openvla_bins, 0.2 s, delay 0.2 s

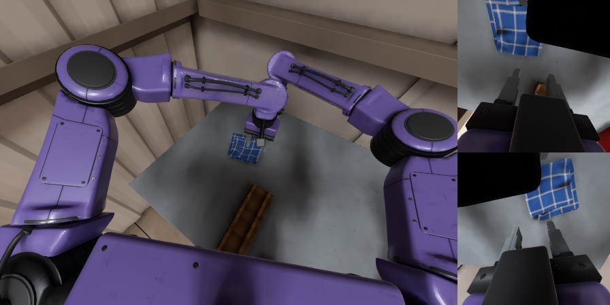R 145 -116 636, -4 63 78, -92 -32 21, 50. L 100 -27 576, 1 54 84, 92 32 -21, 50. Base. Head 9 56. Camera 600, 0 -56 -83

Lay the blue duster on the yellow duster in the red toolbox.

128 128 129 128 128 128 136 128 128 129 128 128 128 135 128 128 128 128 128
